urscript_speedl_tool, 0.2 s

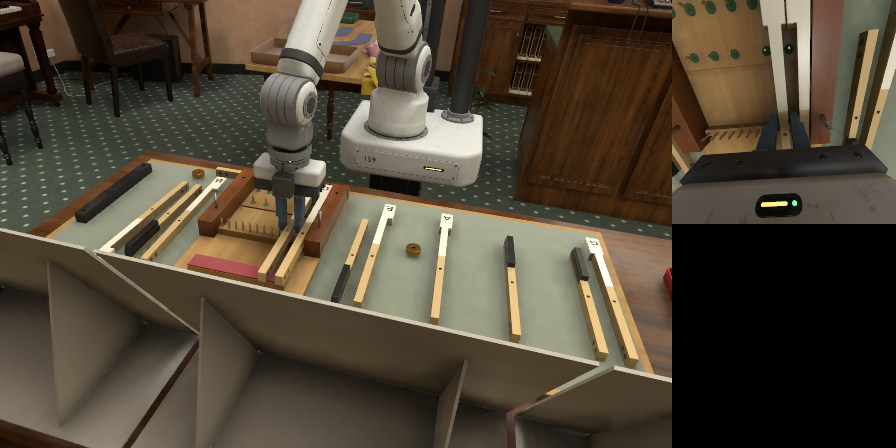R -59 469 705, 0 100 0, 97 0 -24, 18. Base. Camera 529, 2 55 83, 100 -4 0

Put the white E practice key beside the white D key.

speedl(in_tool([-0.005, 0.030, -0.119, 0.00, 0.00, 0.00]), a=5)
rq_move(197)
set_base([0.000, 0.000, 0.00])
